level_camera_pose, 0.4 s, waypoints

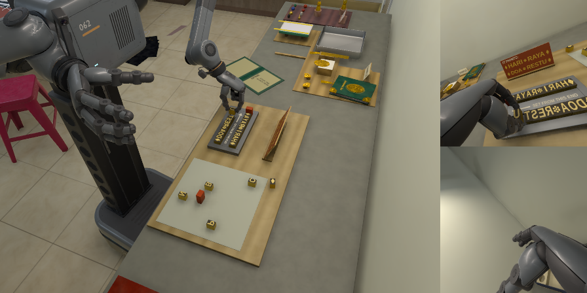R -149 327 421, 99 12 -11, -11 -4 -99, 96, tips 17 -13 122, 29 106 123, 6 107 125, -18 107 121. L 9 785 934, -6 98 -20, -99 -4 11, 9, tips 17 -28 124, 25 -63 126, 6 -44 68, -13 -41 60. Camera 849, -3 73 69, 100 5 0
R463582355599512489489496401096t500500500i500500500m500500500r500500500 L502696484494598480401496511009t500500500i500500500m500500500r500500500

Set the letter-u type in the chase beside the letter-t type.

R463582355598512488488496401096 L502700484493598480401495511000t501494499i500506498r500500501
